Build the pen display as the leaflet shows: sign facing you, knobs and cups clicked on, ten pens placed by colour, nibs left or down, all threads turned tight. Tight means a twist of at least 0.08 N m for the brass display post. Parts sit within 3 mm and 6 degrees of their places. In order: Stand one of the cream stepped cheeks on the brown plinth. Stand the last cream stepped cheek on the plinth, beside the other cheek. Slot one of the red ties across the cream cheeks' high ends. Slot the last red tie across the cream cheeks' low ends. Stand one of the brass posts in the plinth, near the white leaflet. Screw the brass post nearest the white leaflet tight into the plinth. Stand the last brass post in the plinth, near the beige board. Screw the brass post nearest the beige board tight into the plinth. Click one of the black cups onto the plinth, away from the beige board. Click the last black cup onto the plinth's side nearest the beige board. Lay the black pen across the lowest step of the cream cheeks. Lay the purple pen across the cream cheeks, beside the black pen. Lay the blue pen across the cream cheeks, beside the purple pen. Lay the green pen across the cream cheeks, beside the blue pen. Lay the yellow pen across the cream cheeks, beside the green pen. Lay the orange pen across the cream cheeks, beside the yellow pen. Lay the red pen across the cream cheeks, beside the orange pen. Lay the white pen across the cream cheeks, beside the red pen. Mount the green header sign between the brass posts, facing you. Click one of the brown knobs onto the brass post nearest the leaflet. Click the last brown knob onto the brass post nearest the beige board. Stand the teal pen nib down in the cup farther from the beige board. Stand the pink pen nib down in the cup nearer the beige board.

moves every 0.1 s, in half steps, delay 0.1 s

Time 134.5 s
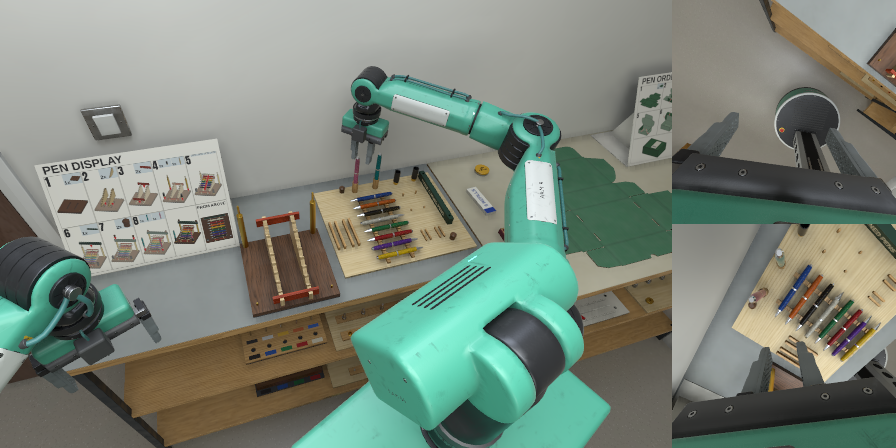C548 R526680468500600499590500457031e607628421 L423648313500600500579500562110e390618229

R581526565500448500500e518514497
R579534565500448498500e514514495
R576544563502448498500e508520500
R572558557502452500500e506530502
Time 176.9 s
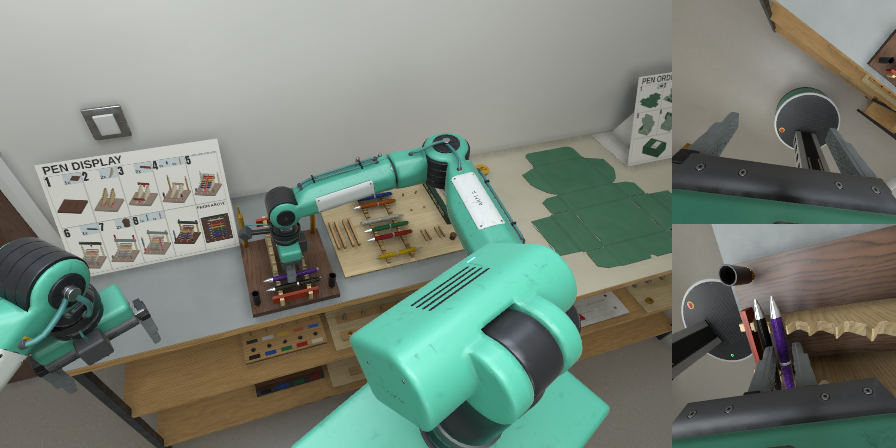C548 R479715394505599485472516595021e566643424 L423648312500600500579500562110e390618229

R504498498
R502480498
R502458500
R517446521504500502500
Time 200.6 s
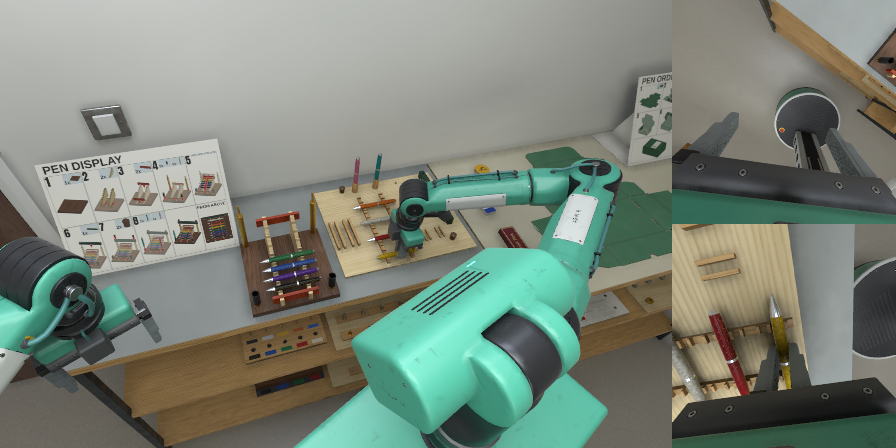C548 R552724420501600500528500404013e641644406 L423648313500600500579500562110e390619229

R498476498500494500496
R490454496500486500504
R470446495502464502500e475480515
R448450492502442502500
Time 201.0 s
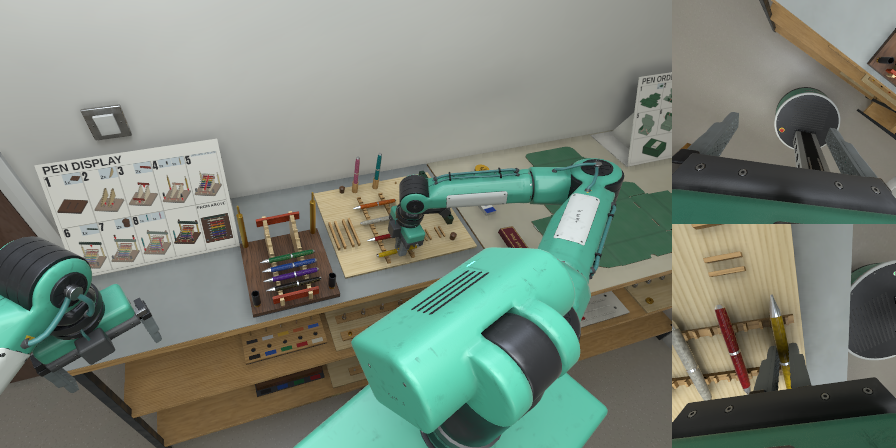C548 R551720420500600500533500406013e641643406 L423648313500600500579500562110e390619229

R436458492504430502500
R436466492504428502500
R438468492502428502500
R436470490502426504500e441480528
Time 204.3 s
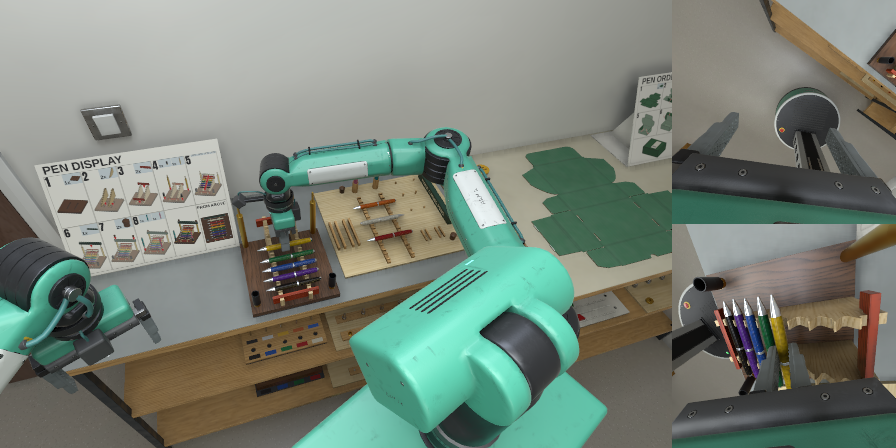C548 R475705410505599485472516595013e565639423 L423648312500600500579500562110e390619229

R502508500e498502500
R502508498e498502500
R502508498e494500498
R504508498
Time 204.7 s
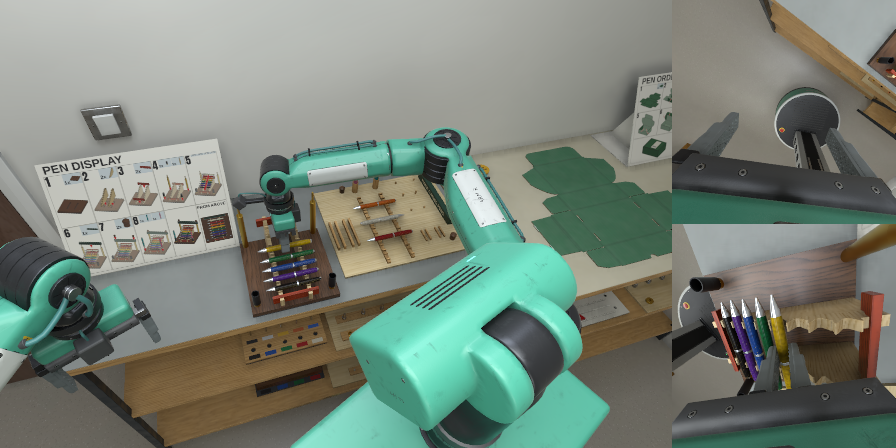C548 R474706410505599485472516595013e565639423 L423648312500600500579500562110e390618229

R502502500
hold
hold
hold
hold
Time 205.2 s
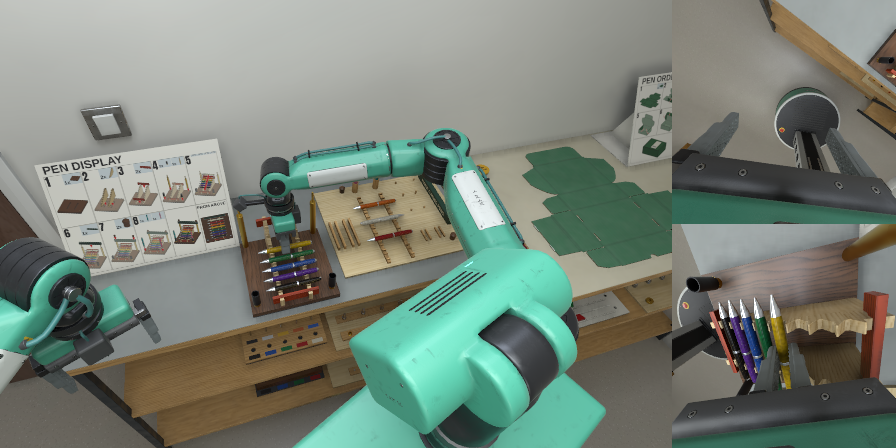C548 R475707410505599485472516595013e565639423 L423648312500600500579500562110e390619229

hold
R504500500
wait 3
R502498500500500500510
R502498500500500500505
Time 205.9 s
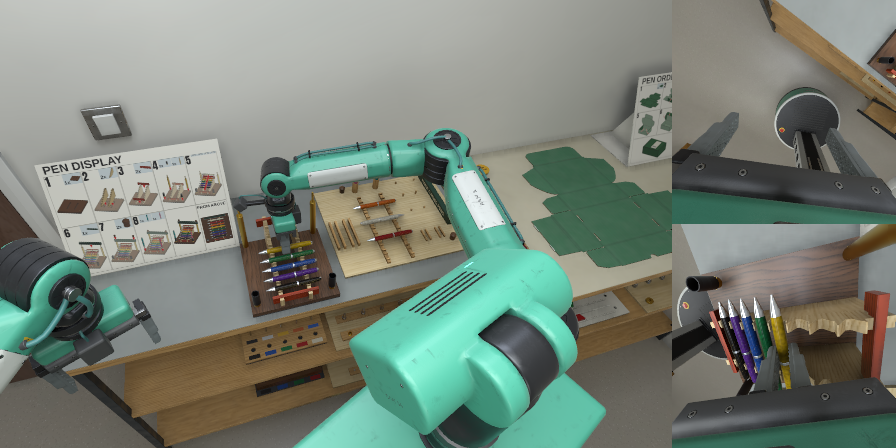C548 R475708410505599485472516595013e565639423 L423648312500600500579500562110e390619229

hold
hold
R502486500
R504464498
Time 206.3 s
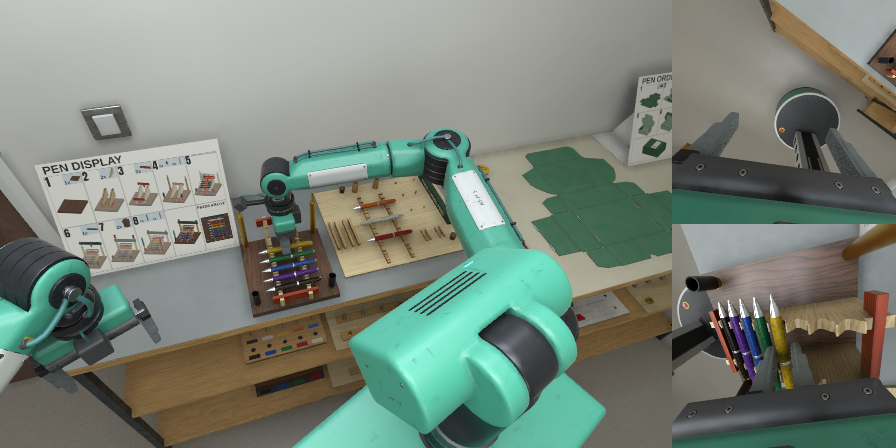C548 R475708410505599485472516595018e565639423 L423648312500600500579500562110e390619229

R510438504
R521418513
R539420533502500502504e540464502
R562438550504500502500e558472504
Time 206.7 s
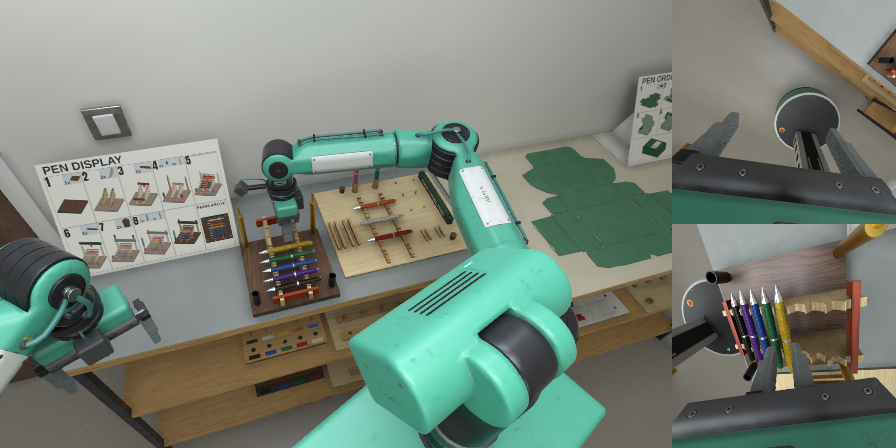C548 R476696411505599485472516595018e567635423 L423648312500600500579500562110e390619229

R576462563506500502500e570484503
R585482571506500502500e576496501
R585496573506500502500e576502499
R583510573e568514499
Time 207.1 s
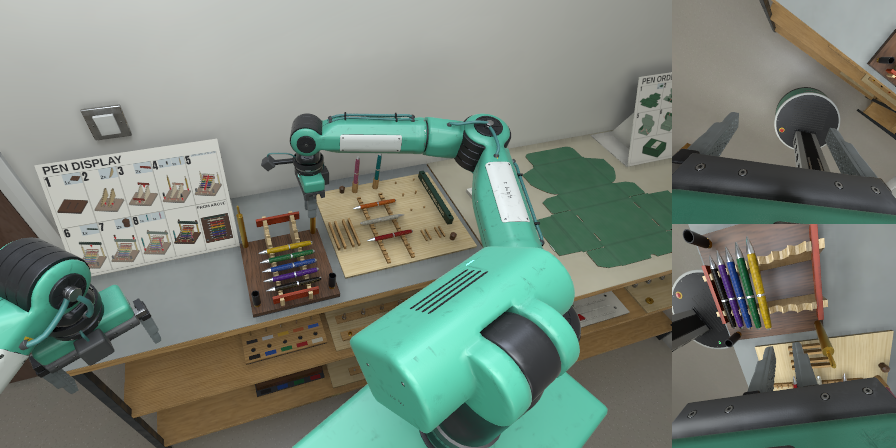C548 R490687424503599489472512595022e582630424 L423648312500600500579500562110e390619229

R581518571506500500500e564518498
R583524571506500502500e566514494
R583530569506500502500
R581534569506500502500
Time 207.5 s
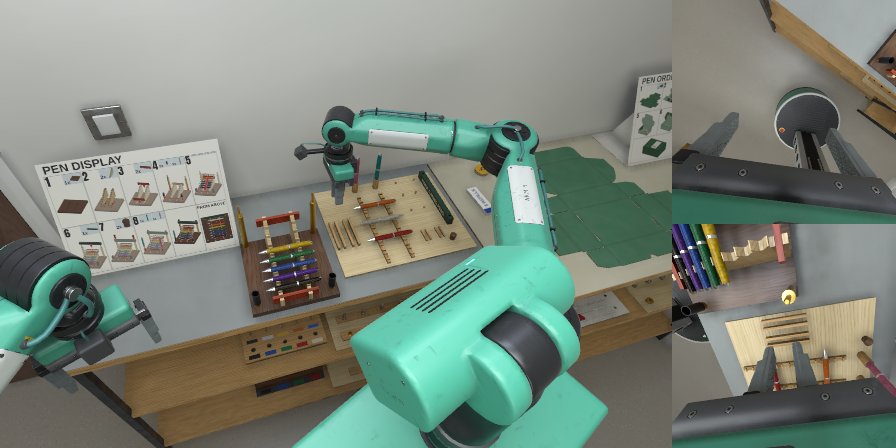C548 R509692441502600493472508596022e598633423 L423648313500600500579500562110e390619229

R579540565506500500500
R577544565506500500500
R570550563506500502500e538518491
R568556559506500502500e534518491
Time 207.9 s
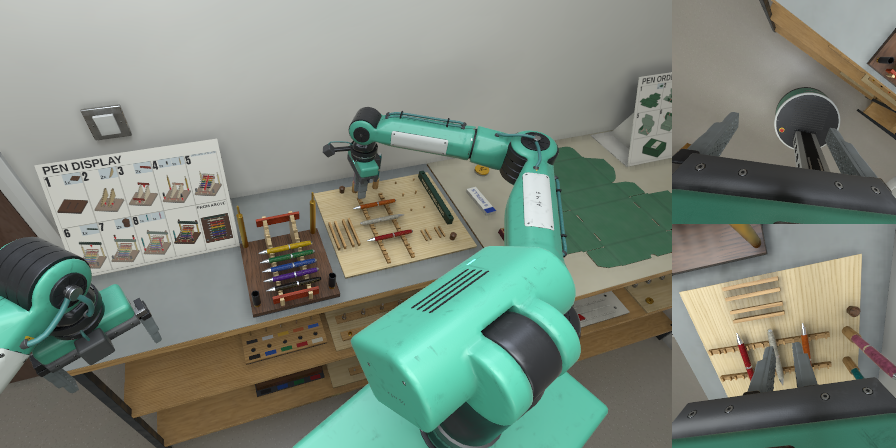C548 R525701455501600496472504596022e610638421 L423648313500600500579500562110e390619229

R560560550e524518493
R545560536504500500500
R529552525
R514540511
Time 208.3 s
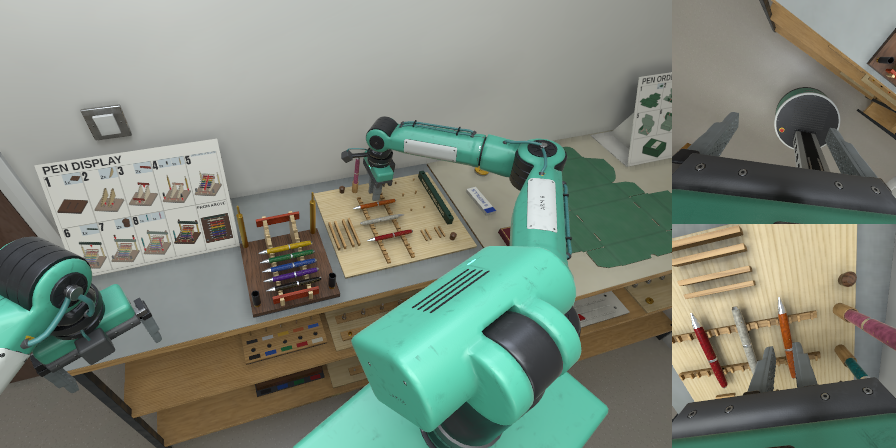C548 R535712465501600498471502596022e616642420 L423648313500600500579500562110e390619229

R504524502
R500510498
hold
hold
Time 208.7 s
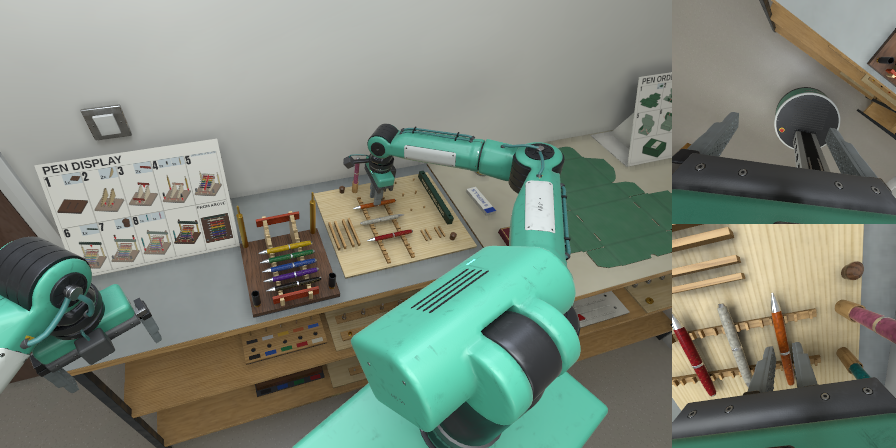C548 R537718466501600499471501596022e616644420 L423648313500600500579500562110e390619229

hold
hold
hold
R500496496
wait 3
R500510498
R500522498
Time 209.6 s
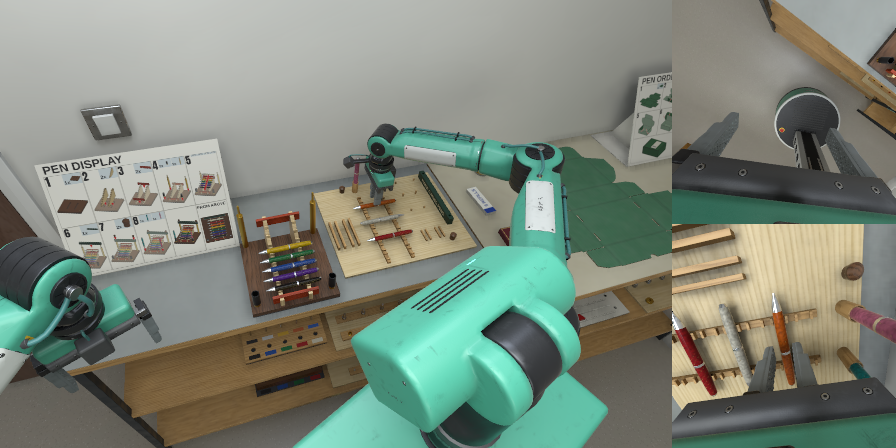C548 R537718466501600499471501596022e616644419 L423648313500600500579500562110e390619229

R500526498
R500520498
R500514498
R502506498
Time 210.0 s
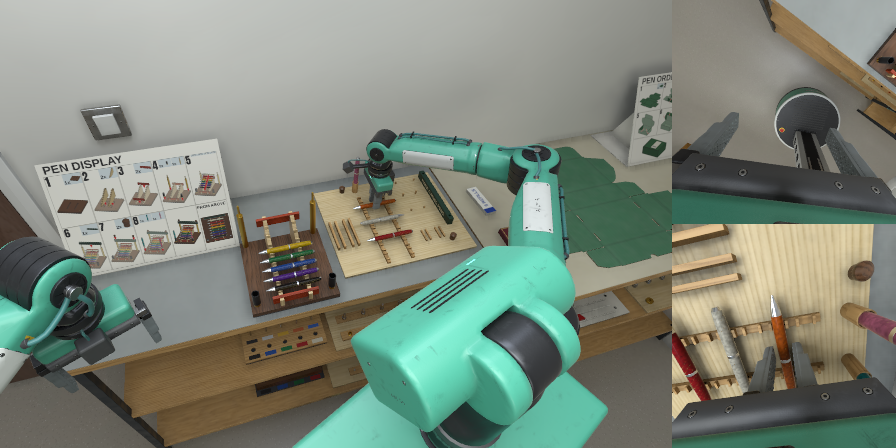C548 R537723466501600499471501596022e615646420 L423648313500600500579500562110e390619229

hold
hold
R500498498500498500487
hold
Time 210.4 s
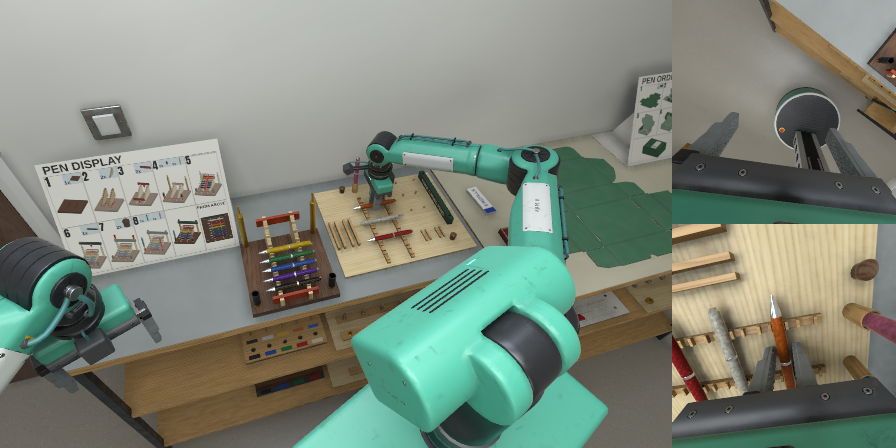C548 R537724466501600499471501596022e615646420 L423648313500600500579500562110e390619229

hold
hold
R500494498
R500476498500500502496
R500450496500500502504
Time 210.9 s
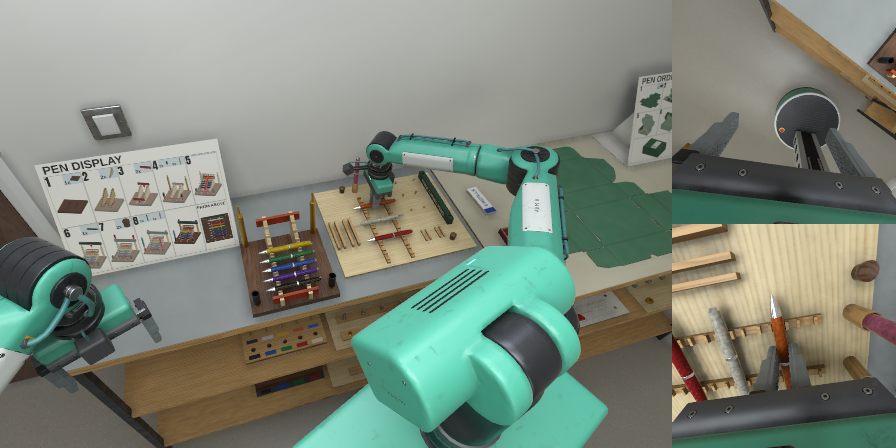C548 R537724466501600499471501596013e615646420 L423648313500600500579500562110e390619229

R496422494e504474498
R490404488e496462500
R477396481500500498500
R467400471498500498500
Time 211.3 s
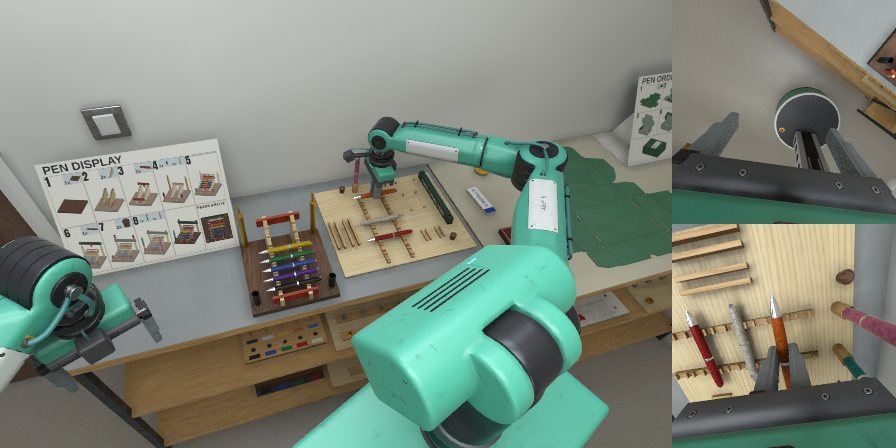C548 R536712466499600499471500596013e617641419 L423648313500600500579500562110e390619229

R455406462496500498500
R446418454
R434432446496500498500
R428444441494500498500e444472512
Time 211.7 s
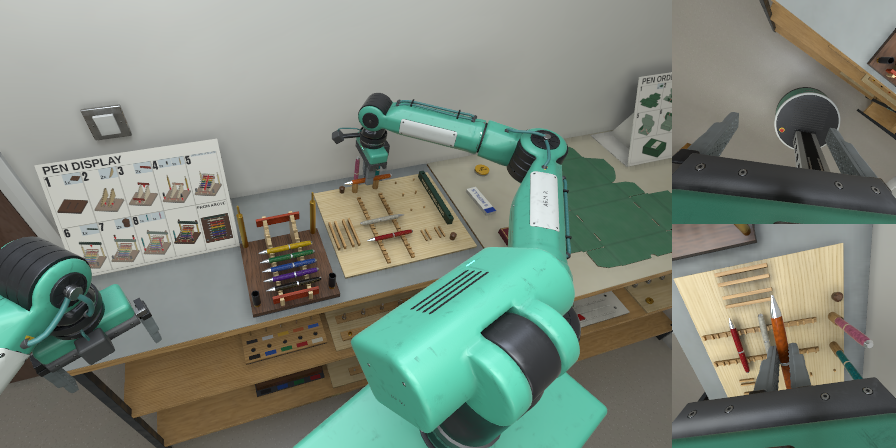C548 R527691458501600498471502596013e612635420 L423648313500600500579500562110e390619229

R422458437494500498500e436474512
R419470433494500498500e434478510
R415484431494500498500
R415492433494500500500
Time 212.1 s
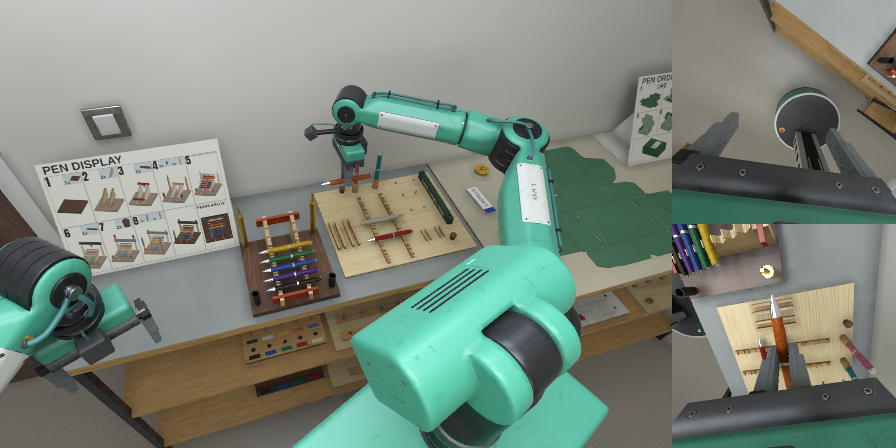C548 R511681445503600494471507595013e600630422 L423648313500600500579500562110e390619229

R415502431494500500500
R417510433494502500500e422496503
R417522431494502498500
R419530435494500498500
